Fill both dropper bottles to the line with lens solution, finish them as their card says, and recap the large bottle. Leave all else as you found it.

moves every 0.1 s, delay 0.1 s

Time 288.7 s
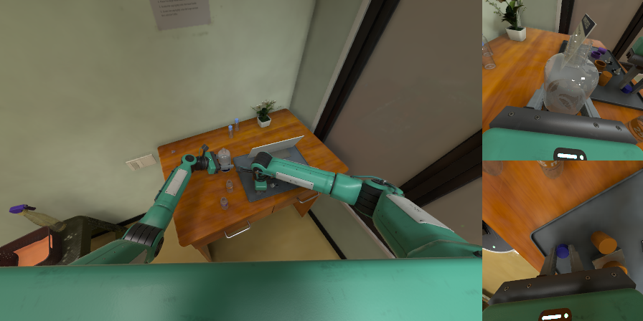C552 R523695352500600500503500600025e599622303 L487689390586537535538500408060e426647282 E499552

R500503499 L499488498
R500498499 L490482496504501503500
R500486499 L480481489508502506500
R503476500500503500500 L469485482511502508500
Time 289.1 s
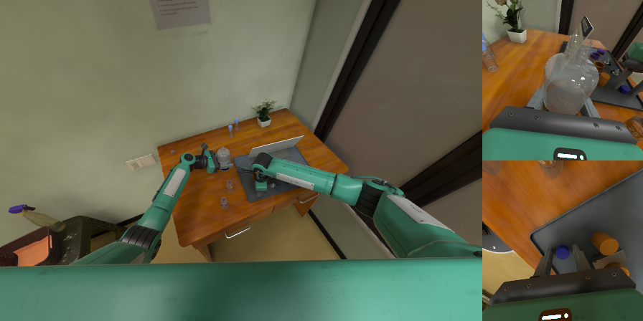C553 R523696351499600500504500600041e599622301 L485685388585539536538503407060e423647279 E499552

R509470503500509500509 L463490478514503510500
R523472510500520499500 L466493476514503512500
R536479516499531499500 L475495474514503513500
R543488520499536500500 L487497469514504513500
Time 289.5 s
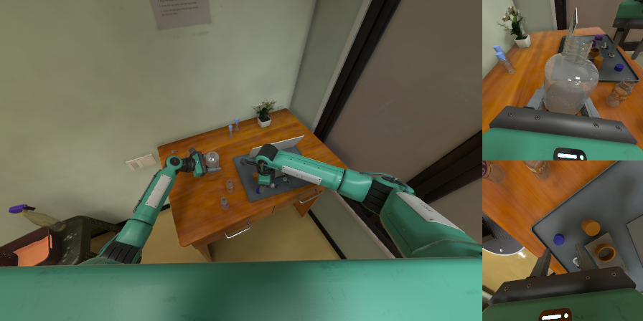C553 R530683354500600500526500597050e607617301 L470680378579545541530529409060e407650264 E499552

R545495521499537500500 L496498465513504513500
R546499520499536499500 L505499462512504513500
R546500521500536499500e512501490 L512501461512504513500
R546500521500537499500 L513502467512504513500
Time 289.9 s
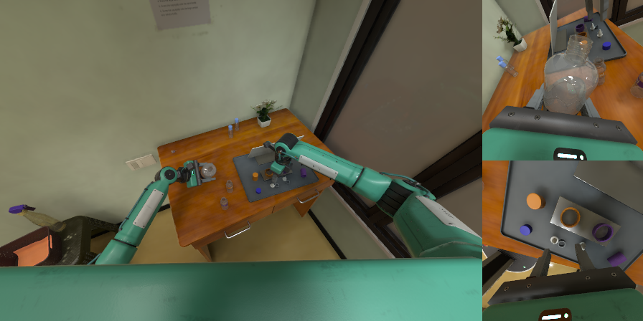C553 R548681362500600498569502573050e613616298 L468680365573551545518549415060e401652252 E499552

R546500521499537499500 L510503476512503512500
R546499522500536499500 L504503488511502510500
R544499521500535498500 L500504496511501509500
R537499517499530498500 L499504500511500509500
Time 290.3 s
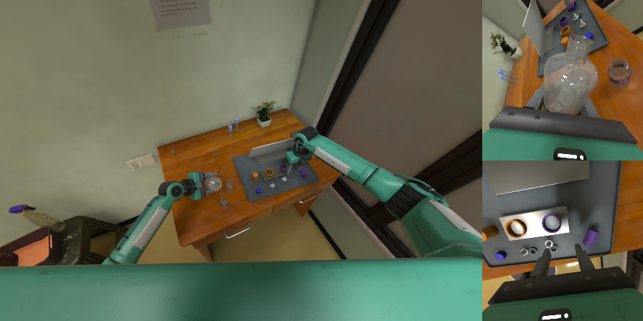C553 R569681372499600497597501524050e617616295 L472681354566554552504566425060e400653241 E499552

R527499512500522499500 L499504500510500509500
R515499506501512499500 L498503501509500508500
L498502501509499507500
L498502500509499507500
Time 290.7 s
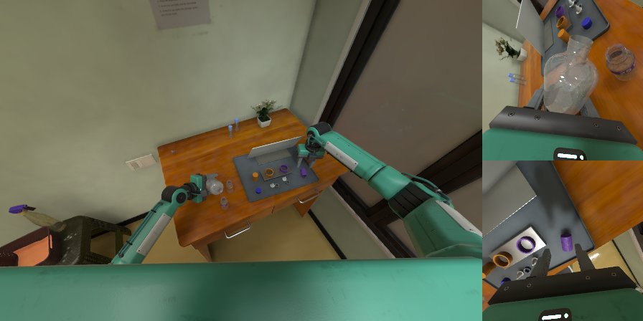C553 R581682377500600497599500490050e618615294 L472683355559553560495577437060e401653238 E499552

L499502500508500506500
L499501500506500505500
L499501500505500504500
L499500499504500503500
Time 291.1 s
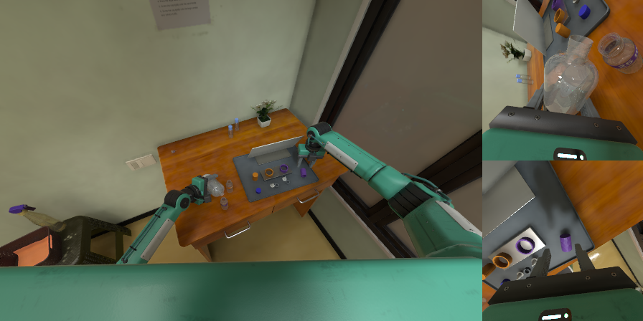C553 R581682377500600497599500490050e618615294 L472684355554551567488584446060e403654235 E499552

L499500499502500502500
L499499499501500501500
hold
hold
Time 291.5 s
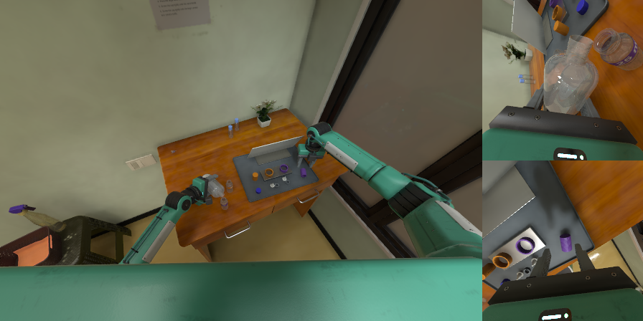C553 R581682377500600497599500490050e618615294 L471684355552550569485585450060e403655234 E499552

hold
hold
hold
R499498499
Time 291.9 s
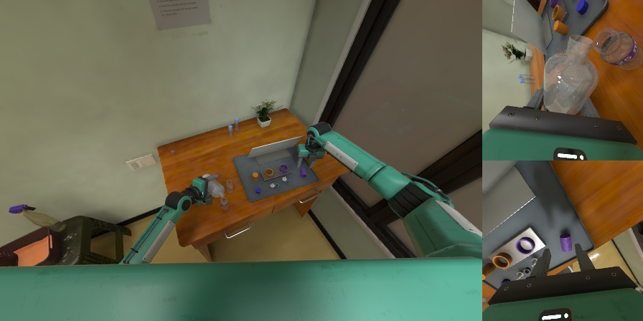C553 R581682377500600497599500490050e618615294 L471684355552550569485585450060e403655234 E499552

hold
hold
hold
hold
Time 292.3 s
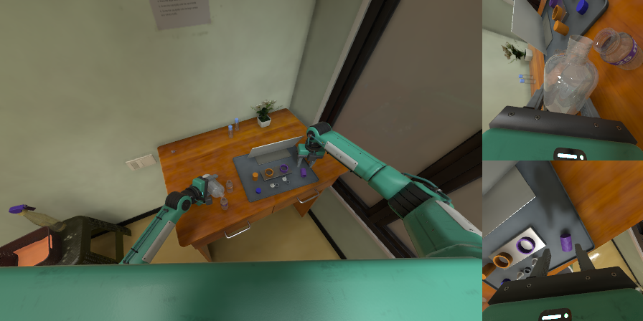C553 R581681377500600497599500490050e618615294 L471684355552550569485585450060e403655234 E499552

hold
hold
hold
L500499500503500502500
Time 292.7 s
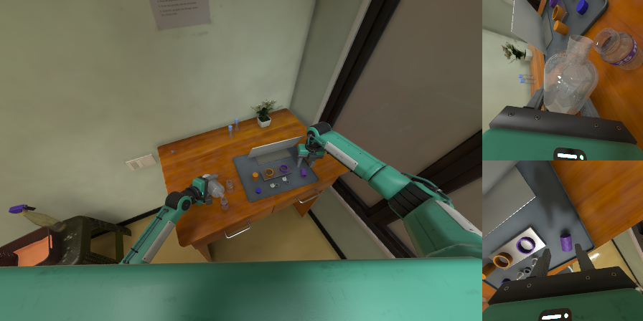C553 R581681377500600497599500490050e618615294 L471684355552550569485585450060e403655234 E499552

L499499501506500504500
L499498501507500505500
L499497501506500505500
L499497500505500505500
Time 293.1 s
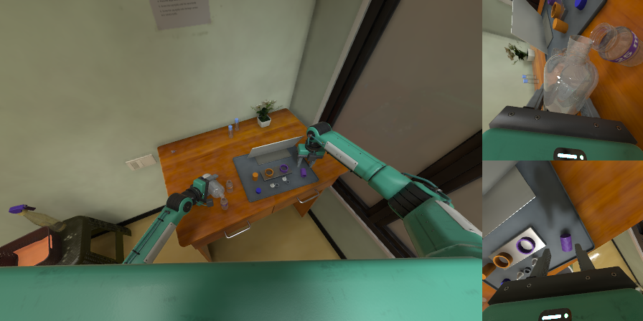C553 R581681377500600497599500490050e618615294 L471684356550547572480588456060e404655233 E499552

L499497500505500504500
L499498500504500503500
L498498500504500504500
L498498499504500504500
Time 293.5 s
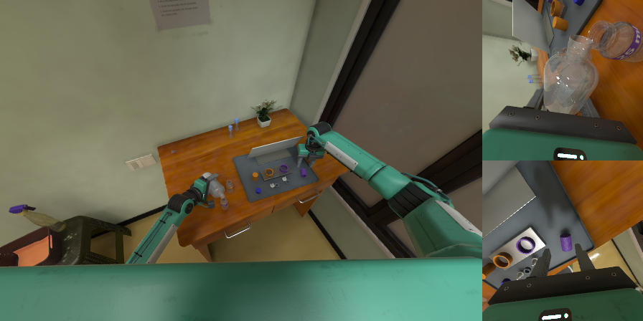C553 R581681377500600497599500490050e618615295 L471683357548545575476589462060e406656232 E499552

L499499499503500503500
L499500499503500502500
L499500499502500501505
hold
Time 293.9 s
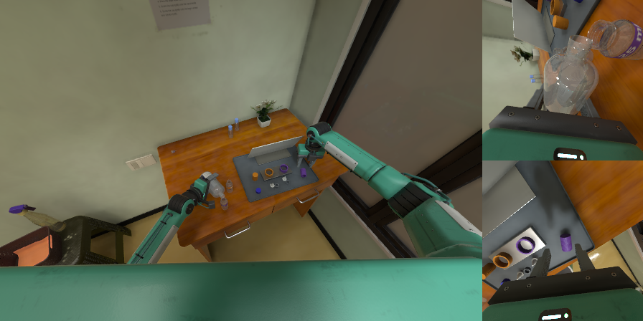C553 R581681377500600497599500490050e618615295 L471682357546544577474590464060e407656231 E499552

hold
hold
hold
hold
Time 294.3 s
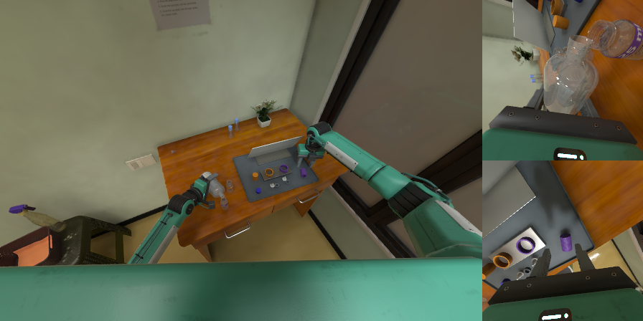C553 R581681377500600497599500490050e618615295 L471682357546544577474590464060e407656231 E499552

hold
hold
hold
L499500499502500502500
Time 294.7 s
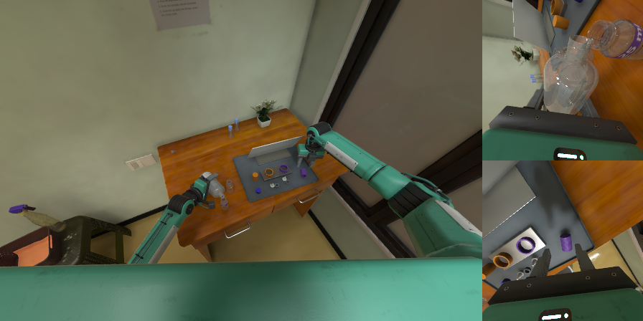C553 R581681377500600497599500490050e618615295 L471682357546544577474590464060e407656231 E499552

hold
hold
hold
hold
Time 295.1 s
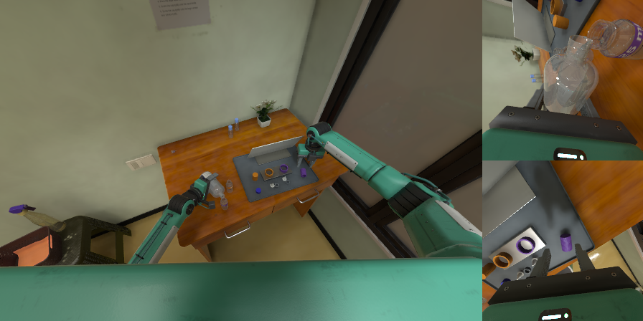C553 R581681377500600497599500490050e618615295 L471682357546544577473590465060e407656231 E499552

hold
hold
L499500499
hold
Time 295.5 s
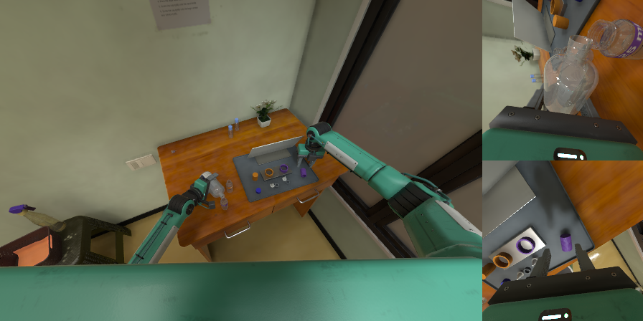C553 R581681377500600497599500490050e618615295 L471682357546544577473590465060e407656231 E499552

hold
hold
hold
hold
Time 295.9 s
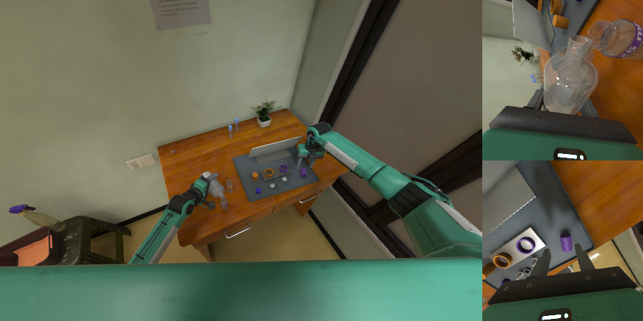C553 R581681377500600497599500490050e618615295 L471682357546544577473590465060e407656231 E499552

hold
L498500498502500502500
hold
hold
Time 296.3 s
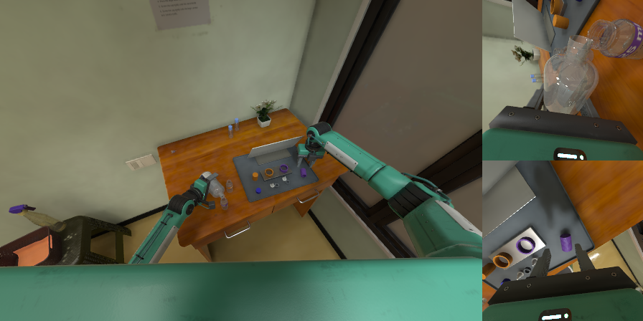C553 R581681377500600497599500490050e618615295 L470682357545544578473590465060e408656230 E499552

hold
hold
hold
hold
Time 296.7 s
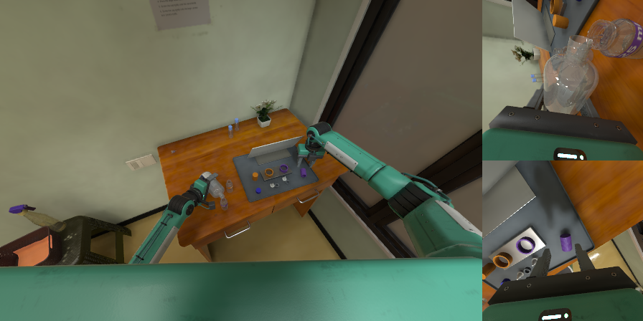C553 R581681377500600497599500490050e618615295 L470682357545544578473590465060e408656230 E499552

hold
hold
hold
hold
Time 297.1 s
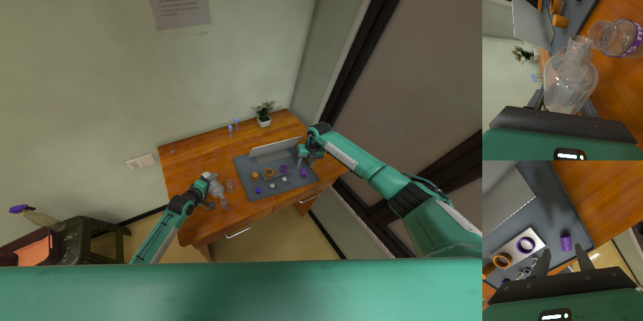C553 R581681377500600497599500490050e618615295 L470682357545544578473590466060e408656230 E499552

hold
L499500500
hold
hold
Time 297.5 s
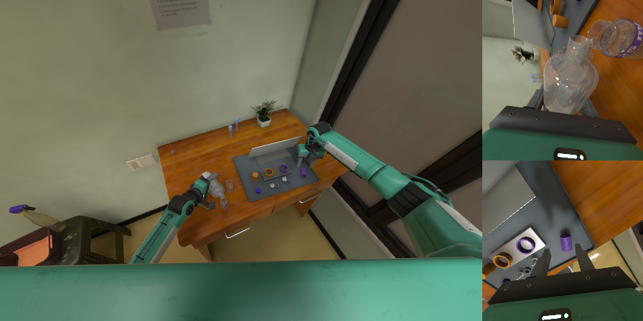C553 R581681377500600497599500490050e618615295 L470682357545544578472590466060e408656230 E499552

hold
hold
hold
hold
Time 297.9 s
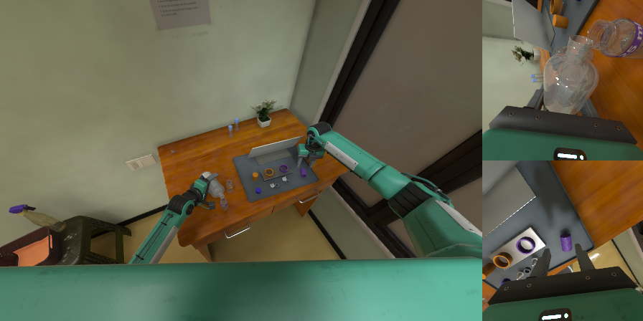C553 R581681377500600497599500490050e618615295 L470682357545544578472590466060e407656230 E499552

hold
hold
hold
hold
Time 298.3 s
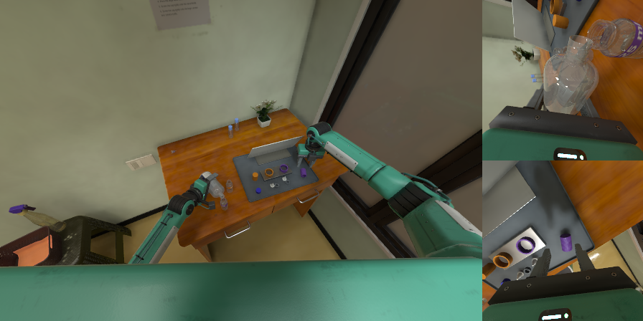C553 R581681377500600497599500490050e618615295 L470682357545544578472590466060e407656230 E499552

hold
hold
L499500500502500501500
hold
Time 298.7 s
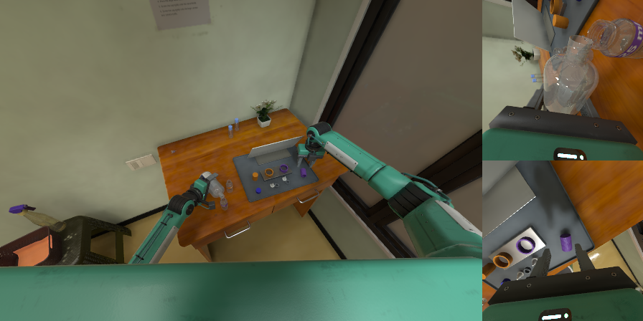C553 R581681377500600497599500490050e618615295 L470682357545544578472590466060e407656231 E499552

hold
hold
hold
hold
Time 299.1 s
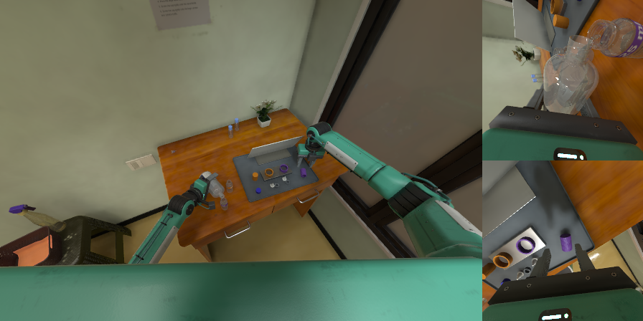C552 R581681377500600497599500490050e618615295 L470681357546543578472590466060e407656231 E499552

hold
hold
hold
hold
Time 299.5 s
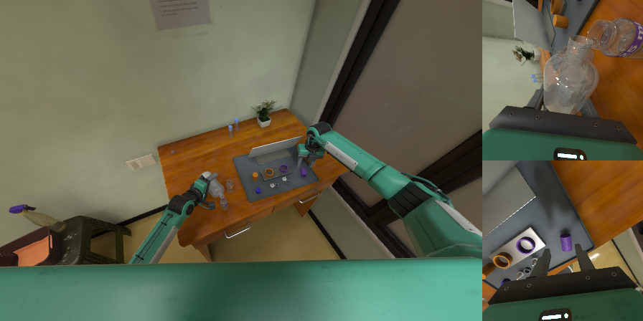C553 R581681377500600497599500490050e618615295 L470681357546543578472590466060e407656231 E499552

hold
hold
hold
hold
